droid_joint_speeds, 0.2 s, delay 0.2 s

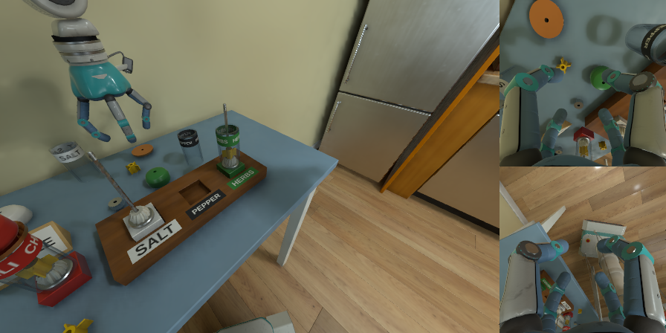R joints 77 110 -70 132 -71 84 76, 296 -414 1125, -1 0 -100, -80 59 1, 49, tips 0 -31 123, 32 0 123, 0 31 123, -32 0 123. L joints 84 38 -92 76 -84 71 -10, 530 172 947, 0 0 -100, 47 -88 0, 63, tips 0 38 123, 39 0 123, 0 -39 123, -39 0 123. Torso joints 528. Base. Head -13 42. Camera 158 -18 1129, 73 -16 -67, -22 -98 0

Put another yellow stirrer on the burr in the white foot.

[0.00, 0.00, 0.00, 0.00, 0.00, 0.00, 0.00, 0.61, 0.000, 0.000, 0.000, 0.000, 0.000, 0.000, 0.000, 0.000, 0.000, 0.000, 0.000, 0.000, -0.19, -0.05, -0.04, -0.21, -0.07, -0.18, 0.05, 0.50, 0.000, 0.000, 0.000, 0.000, 0.000, 0.000, 0.000, 0.000, 0.000, 0.000, 0.000, 0.000, 0.000, 0.000, 0.000, 0.00, 0.00, 0.00]
